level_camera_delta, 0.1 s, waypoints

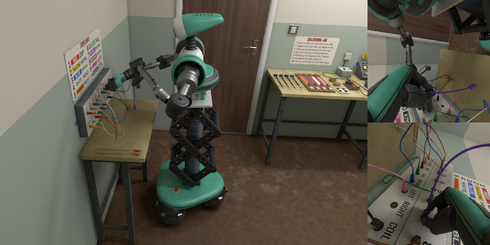R -467 757 1628, -93 38 1, -2 -1 -100, 0, tips 18 38 124, 16 58 124, 6 45 62, -11 43 55, -22 42 51. L -266 660 1477, -55 80 23, -47 -6 -88, 0, tips 10 -48 122, 20 -46 124, 7 -45 63, -10 -43 56, -22 -42 51. Base. Camera 1768, 2 52 85, 100 -4 0

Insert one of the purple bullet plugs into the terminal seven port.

R498501503500500499500t500514495i502486495m500500500r500500500l500500500 L498500500501500499500t507489495i500512494m500501501r500500500l500500500 B500500500
